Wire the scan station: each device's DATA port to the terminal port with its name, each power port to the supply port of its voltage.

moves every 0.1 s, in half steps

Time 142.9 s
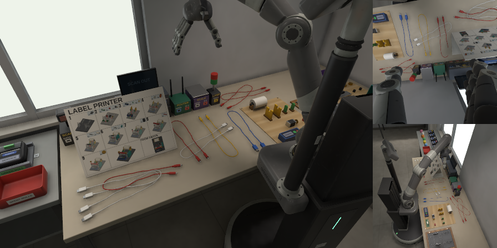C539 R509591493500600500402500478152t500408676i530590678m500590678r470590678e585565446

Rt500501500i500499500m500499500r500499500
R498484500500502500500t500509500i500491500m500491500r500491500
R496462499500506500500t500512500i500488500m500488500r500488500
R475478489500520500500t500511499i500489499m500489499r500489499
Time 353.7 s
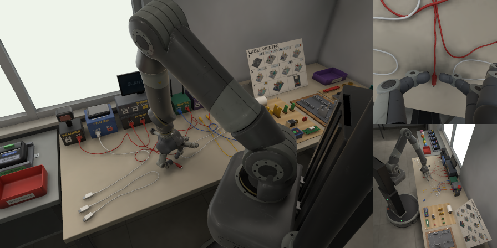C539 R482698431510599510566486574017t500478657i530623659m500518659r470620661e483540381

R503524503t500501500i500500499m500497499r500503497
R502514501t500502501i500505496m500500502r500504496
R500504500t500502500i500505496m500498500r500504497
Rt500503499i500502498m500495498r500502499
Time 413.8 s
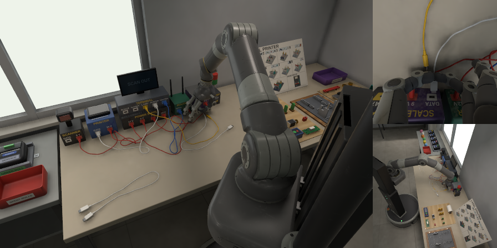C539 R518696518491600498412491454000t500487659i530595676m500507661r470595676e540569442

R506500488t500503498i500504499m500494497r500503499
R507502486i500506497r500506498
R507502484i500507497r500507497
R505502486i500505497r500505497
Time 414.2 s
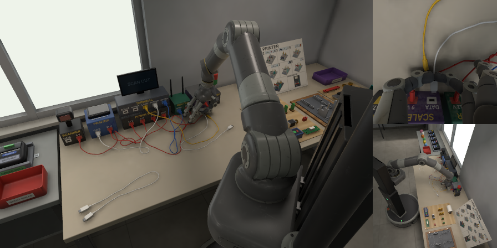C539 R519696516491600498411491454000t500487659i530600674m500507661r470601674e541567441

hold
Ri500502498r500503498
hold
hold
hold
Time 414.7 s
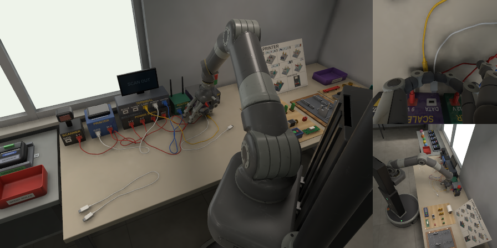C539 R520697515491600498411491454000t500487659i530604671m500507661r470604672e542566441

R499492502491504506500
R499486506482510512500
R498488511483512514500t500504498
R496492511486510511500i500500501r500500501
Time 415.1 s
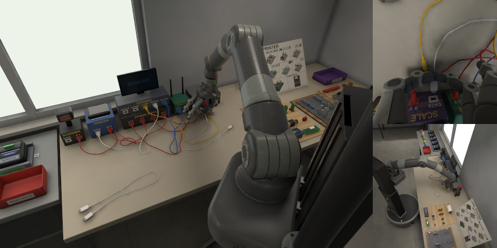C539 R519694516483598488410480462000t500487659i530604671m500507661r470604671e545571443

R494496512r500500501
R493498514499500502500r500499500
R496500509r500500499
R499500502
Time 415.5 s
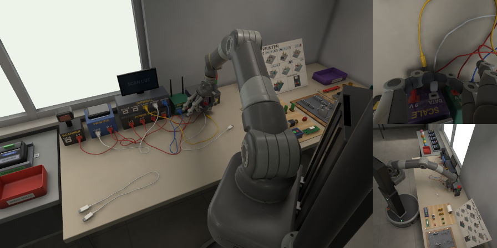C539 R518694518481597486410477463000t500487659i530604672m500507661r470604672e545575445

R500500500
hold
hold
R497498503500502500500i500501499
R496498507
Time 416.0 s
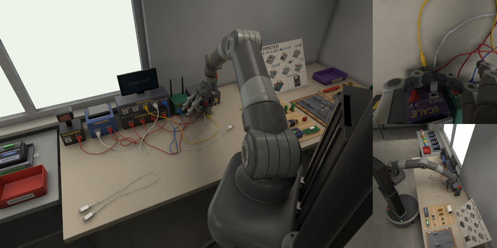C539 R518694519481597486410477464000t500487659i530604672m500507661r470605671e545576445

R496498509500502498500
R496500507
R496502507
R496504507
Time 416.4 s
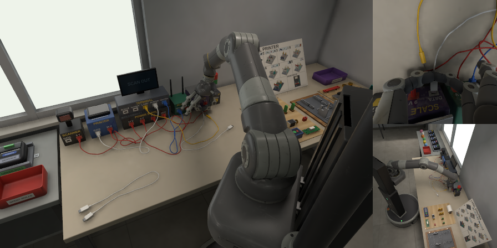C539 R517694521482597486409478465000t500487659i530605671m500507661r470605671e544578445

R495506505
R497506505
R497502505
R497498507
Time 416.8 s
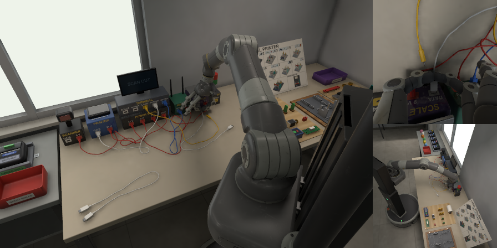C539 R516695522482597486409478465000t500487659i530605671m500507661r470605671e543580446

hold
Ri500499501m500494496r500499501
Rt500505497i500496502m500493495r500496502
Ri500494503m500492495r500494503
Rt500506496i500493503m500491494r500493504
R500498502i500494503m500490494
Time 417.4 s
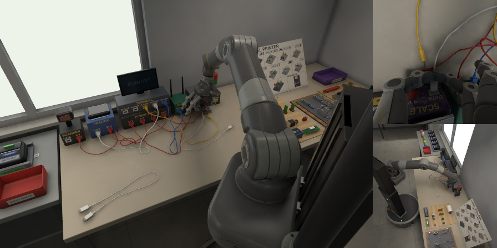C539 R516695522482597486409478465000t500487659i530600674m500507661r470600673e543580446

R500500502501498498500r500495503
R502496501496492493500i500497502
R502494501493486487500
hold
